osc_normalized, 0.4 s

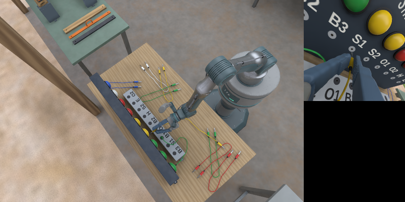R 743 -118 153, 93 -22 -29, -8 -90 43, 12. Base. Camera 836 157 1382, -15 -33 -93, -78 61 -9

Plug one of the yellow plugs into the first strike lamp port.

[0.008, 0.002, 0.001, 0.000, 0.000, 0.000, 1.00, 0.000, 0.000, 0.000]
